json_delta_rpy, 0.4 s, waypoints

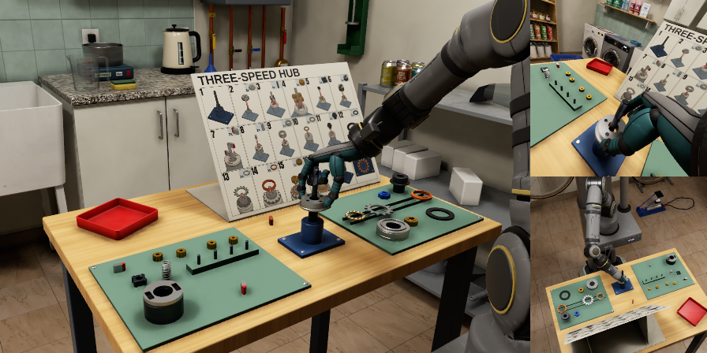R 486 -62 83, -11 40 -91, 97 25 0, 27, tips 12 12 104, 12 65 105, 5 38 53. Base. Camera -116 465 422, 77 -54 -36, -56 -83 3

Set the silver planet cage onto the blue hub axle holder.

{"arm": {"position": {"x": -0.7, "y": 1.6, "z": -4.1}, "rotation": {"roll": 1.0, "pitch": -0.4, "yaw": -2.0}, "grip": 0.14, "thumb": {"thumb_x": 0.6, "thumb_y": 13.7, "thumb_z": -2.0}, "index": {"index_x": 1.5, "index_y": -14.4, "index_z": -2.3}, "middle": {"middle_x": 0.0, "middle_y": 0.1, "middle_z": 0.0}}, "base": {"forward": 0.1, "left": 0.1, "turn_left": 0.0}}
